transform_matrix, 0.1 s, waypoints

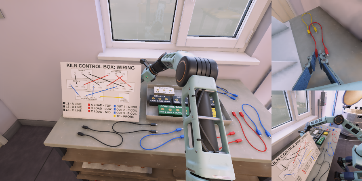R 720 218 45, 15 65 -75, 97 -23 0, 11. Base. Camera 5 142 588, 77 6 -63, 8 -100 0
matrix: 0.174 0.973 0.150 0.720 0.728 -0.230 0.646 0.218 0.663 -0.004 -0.748 0.045; gripper: 0.011
base: 0.000 0.000 0.000

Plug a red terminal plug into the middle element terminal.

matrix: 0.168 0.976 0.141 0.707 0.726 -0.219 0.652 0.166 0.667 -0.007 -0.745 0.102; gripper: 0.000
base: 0.000 -0.001 0.000
